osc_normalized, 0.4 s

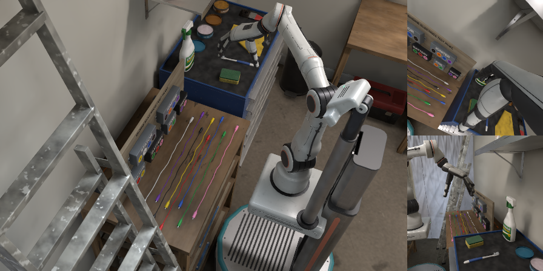R 434 -278 382, 0 0 -100, 100 0 0, 136, tips 21 -15 175, 30 148 177, 6 149 178, -18 150 173, -40 147 146. Base. Camera 74 1169 1737, 20 -58 -79, -92 -38 5

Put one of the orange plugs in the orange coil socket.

[0.002, -0.001, -0.002, 0.000, 0.000, 0.000, -0.88, 0.000, 0.000, 0.000, -0.029, 0.000, 0.000, 0.003, -0.283, -0.072, 0.003, -0.231, -0.022, 0.006, -0.106, 0.034, 0.000, 0.000, 0.000]
